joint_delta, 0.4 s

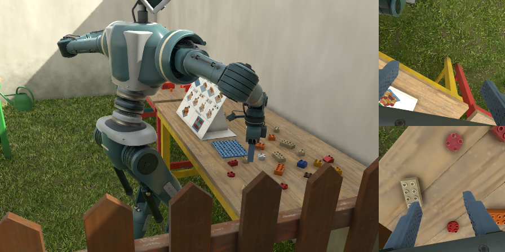R joints 89 106 -120 133 -112 66 -98, 226 -399 121, 1 1 -100, 77 64 2, 56. L joints 108 120 -94 139 93 -105 19, 199 432 283, 0 0 -100, -1 100 0, 110. Torso joints 405. Base. Camera -615 -1077 653, 58 72 -37, 78 -62 2

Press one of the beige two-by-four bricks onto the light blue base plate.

R446540433417461372470500 L498501495501495505499500 T502
